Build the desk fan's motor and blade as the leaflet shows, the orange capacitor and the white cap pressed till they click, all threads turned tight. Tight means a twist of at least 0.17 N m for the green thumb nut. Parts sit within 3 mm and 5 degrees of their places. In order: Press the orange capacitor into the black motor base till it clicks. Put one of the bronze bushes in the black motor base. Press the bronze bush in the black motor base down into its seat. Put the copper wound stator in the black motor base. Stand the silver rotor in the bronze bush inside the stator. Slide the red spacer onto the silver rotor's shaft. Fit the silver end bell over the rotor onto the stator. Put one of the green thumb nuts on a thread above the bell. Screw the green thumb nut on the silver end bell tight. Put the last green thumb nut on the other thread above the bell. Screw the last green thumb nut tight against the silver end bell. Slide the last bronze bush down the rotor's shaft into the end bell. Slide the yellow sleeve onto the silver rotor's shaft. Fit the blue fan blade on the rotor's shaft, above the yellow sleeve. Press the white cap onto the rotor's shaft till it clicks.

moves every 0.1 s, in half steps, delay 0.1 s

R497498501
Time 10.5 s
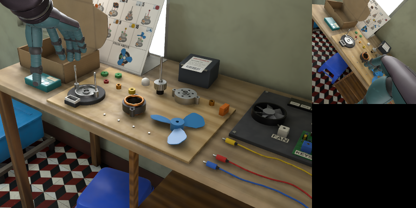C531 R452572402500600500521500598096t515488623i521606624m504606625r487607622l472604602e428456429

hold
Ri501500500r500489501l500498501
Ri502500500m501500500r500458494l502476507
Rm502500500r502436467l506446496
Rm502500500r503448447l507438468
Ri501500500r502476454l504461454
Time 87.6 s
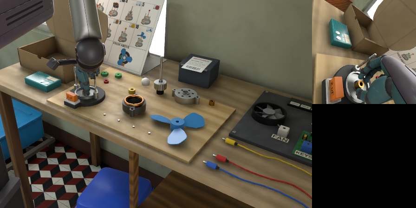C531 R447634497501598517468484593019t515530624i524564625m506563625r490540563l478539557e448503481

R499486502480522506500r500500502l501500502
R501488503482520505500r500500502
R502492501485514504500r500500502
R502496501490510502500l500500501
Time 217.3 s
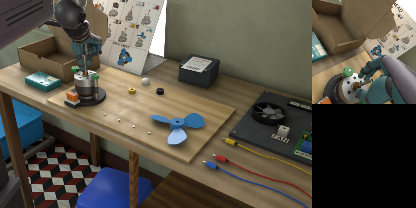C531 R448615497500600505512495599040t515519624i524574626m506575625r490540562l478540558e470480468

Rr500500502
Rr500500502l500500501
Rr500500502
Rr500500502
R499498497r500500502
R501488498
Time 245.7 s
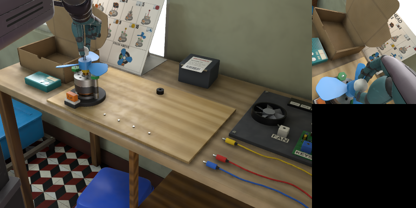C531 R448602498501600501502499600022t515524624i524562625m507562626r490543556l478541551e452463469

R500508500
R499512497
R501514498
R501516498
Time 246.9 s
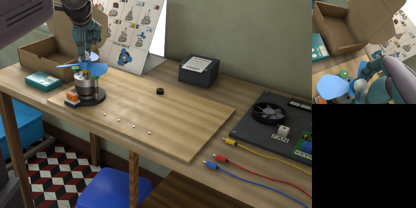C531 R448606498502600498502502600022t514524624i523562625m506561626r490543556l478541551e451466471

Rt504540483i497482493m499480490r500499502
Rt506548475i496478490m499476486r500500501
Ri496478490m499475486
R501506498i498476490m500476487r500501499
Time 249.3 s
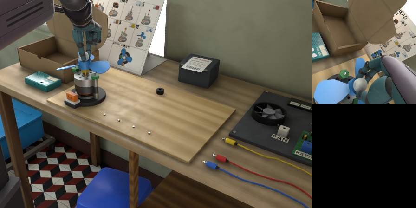C531 R448607498503600498502502600018t514526624i528559624m506558624r490543556l478541551e451467472

Rt501514497i497495499m500494498
Rt500499500i500501500m500501500
Rt500497500i501503500m500503500
Rt500496499i502505499m500504499
R501500498t501491499i500513500m500515500r500498503l501499504
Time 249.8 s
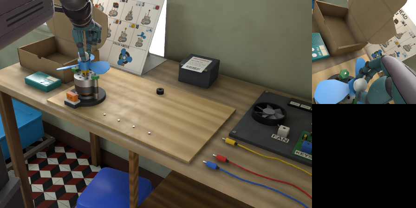C531 R448607498503600498502502600024t513523624i528562625m506561625r490543556l478541551e451467471

Rt501494500i497513501m500516500r500499503l500499503
Rt501498501i497509501m500512501r500498507l501498506
Ri496502501m500502501r500500504l500499503
Rm500498500r500500504l500500503
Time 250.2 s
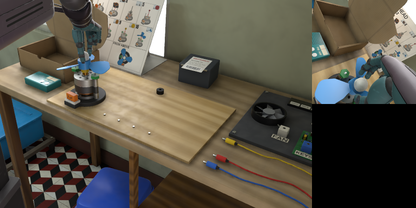C531 R448607498503600498502502600043t514518624i525575625m506577625r490541562l478539556e451467471

Rt501501500r500500502l500500502
Rr500500502
R501496498l501500502
R501486498r500499502
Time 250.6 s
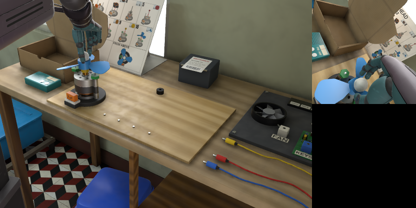C531 R448607498503600498502502600040t515519624i524574626m506574625r490541565l478539559e451467471

R501472498l501500501
R512458503504500500500
R526450510508502502500
R552464520520506500500
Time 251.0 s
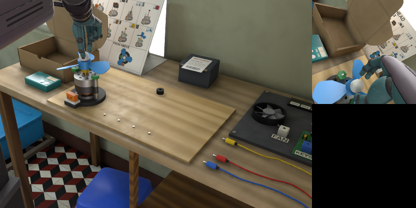C531 R450601499503600500503500600040t515519624i524574626m506574625r490540566l479539559e452461468

R571486528528508502500
R575508528532510502500
R565520526530508503500
R545526517520506500500
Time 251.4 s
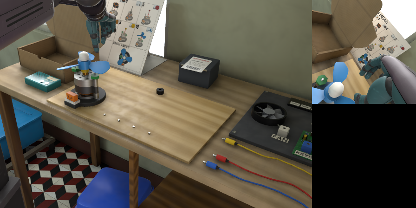C531 R461600504502599516508484598040t515519624i524574626m506574625r490540566l479539559e462466466

R526530510
R512532503
R505530498
R502524496
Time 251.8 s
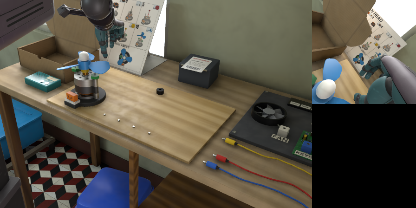C531 R465606506502598520509480598040t515519624i524574626m506574625r490540566l479539559e466473468

R502514496
R500508496
R500504496
R501504494
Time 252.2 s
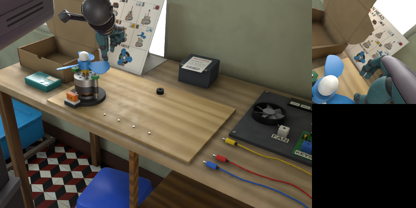C531 R465608505502598520509480598040t515519624i524574626m506574625r490540566l479539559e466475468

R501504494
R501502494
R499502493
R500500491
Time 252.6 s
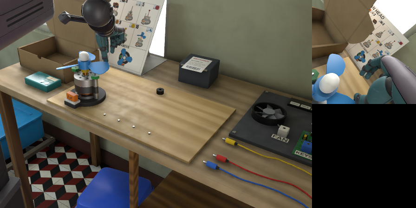C531 R465609505502598520509480598040t515519624i524574626m506574625r490540566l479539559e467476468

R500500491
R501498489
R500498491
R500500491
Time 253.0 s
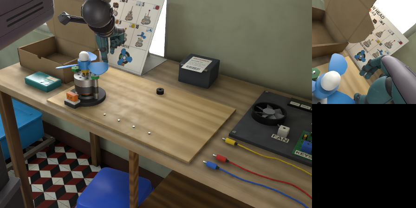C531 R465609503502598520509480598040t515519624i524574626m506574625r490540566l479539559e467476468

R500500491
R500500491
R500498491
R498498490
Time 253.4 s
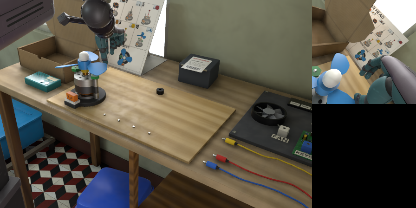C531 R465609502502598520509480598040t515519624i524574626m506574625r490540566l479539559e467476468

hold
R500496496
R502490501
R501470503
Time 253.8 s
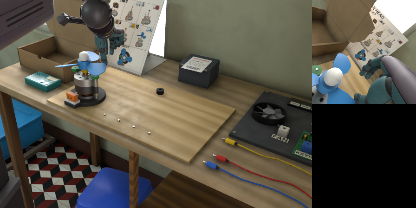C531 R465608502502598520509480598040t515519624i524574626m506574625r490540566l479539559e467476468

R499446502
R498418499
R501402494
R510400474
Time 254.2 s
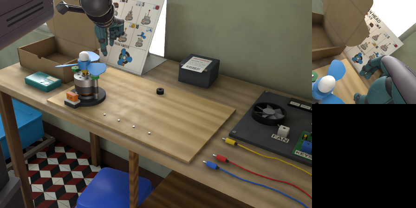C531 R465594502503598520509480598040t515519624i524574626m506574625r490540566l479539559e465464463

R519412449
R533442416
R543472394
R547492385
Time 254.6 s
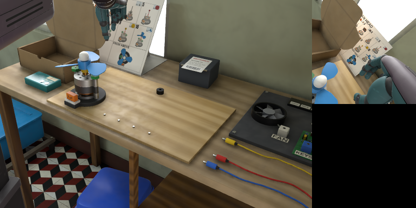C531 R471585488503598520509480598040t515519624i524574626m506574625r490540566l479539559e468453453

R544500392
R533500414
R522500439
R512500466
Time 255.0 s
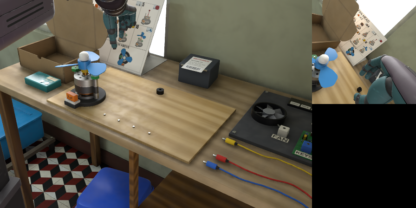C531 R476585475502598520509480598040t515519624i524574626m506574625r490540566l479539559e476453447

hold
hold
hold
hold
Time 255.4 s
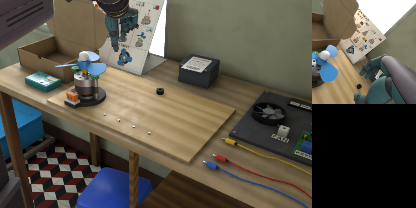C531 R477585473502598520509480598040t515519624i524574626m506574625r490540566l479539559e477453446

hold
hold
hold
hold
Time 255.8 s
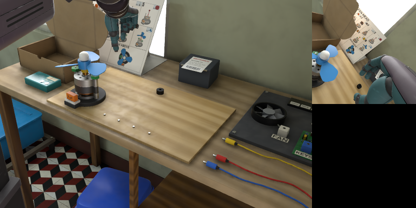C531 R477585473502598520509480598040t515519624i524574626m506574625r490540566l479539559e477453446

hold
hold
hold
hold
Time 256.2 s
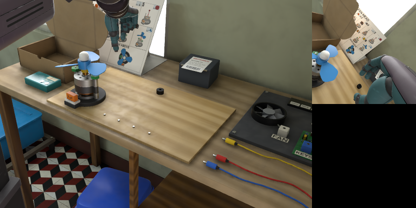C531 R477585473502598520509480598040t515519624i524574626m506574625r490540566l479539559e477453446

done
